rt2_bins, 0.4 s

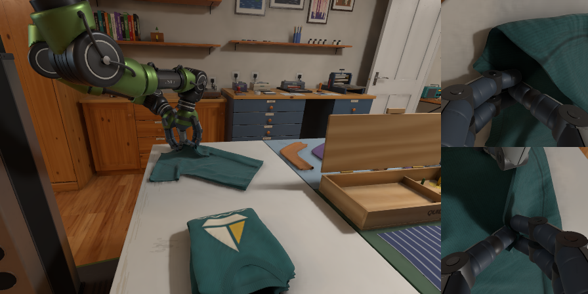R 429 123 64, 27 29 -92, 78 49 38, 0, tips 0 -7 146, 12 5 147, -12 4 148. L 380 203 16, 20 -24 -95, 62 -72 31, 0, tips 0 3 144, 12 -2 145, -12 -2 146. Base. Camera 283 -655 362, 29 88 -37, 95 -30 3

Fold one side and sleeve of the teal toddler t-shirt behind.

0 119 125 134 128 129 116 255 128 128 128 128 128 128 128 128 128 129 128 127 128 128 128 255 128 128 128 128 128 128 128 128 128 128 128 128
